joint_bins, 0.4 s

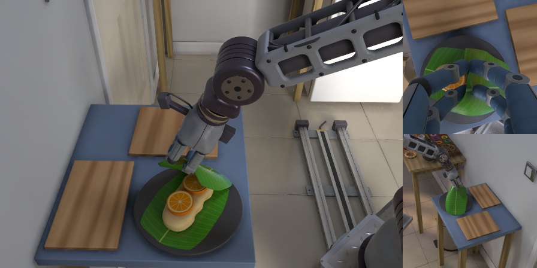R joints 52 -2 122 -7 36 96, 599 -385 155, 20 -37 -91, -81 -59 6, 0, tips 18 -7 146, 18 6 146, -18 11 145, -18 -6 145. Torso joints 233. Base. Camera 888 32 697, -46 -56 -69, -77 63 0

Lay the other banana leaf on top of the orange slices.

107 143 135 126 113 154 0 128 128 128 128 128 128 128 128 128 128 128 128 128 128 128 128
